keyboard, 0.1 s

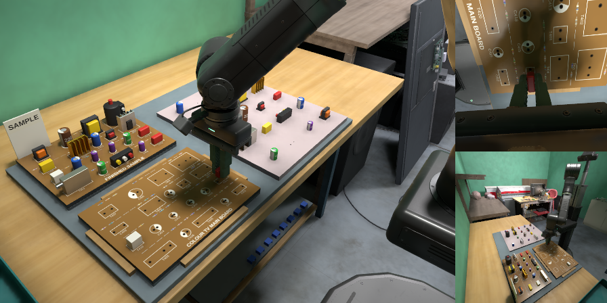R -7 472 566, 0 100 0, -76 0 65, 11. Camera 1291, 1 60 80, 100 -1 0

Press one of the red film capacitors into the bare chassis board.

> f3 s1 x11
